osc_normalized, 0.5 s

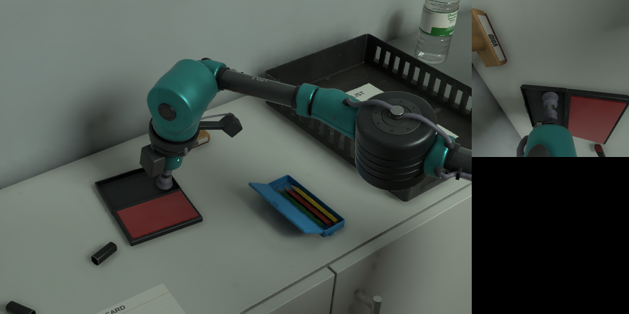R 673 -401 8, 21 -18 -96, -72 64 -27, 0. Camera 447 377 667, 12 -79 -60, -99 -16 1

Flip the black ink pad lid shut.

[0.008, -0.007, 0.017, -0.197, -0.043, -0.022, 1.00]
